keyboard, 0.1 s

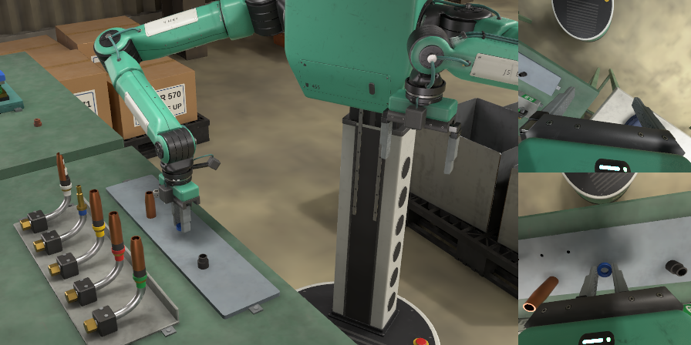R -193 852 1337, 1 100 0, 59 0 -81, 26. L 286 553 1086, 0 100 0, 85 0 -52, 110. Base. Camera 884, 0 47 88, 100 1 0

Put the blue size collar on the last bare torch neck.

R> a12 r15 s1 q1 x26
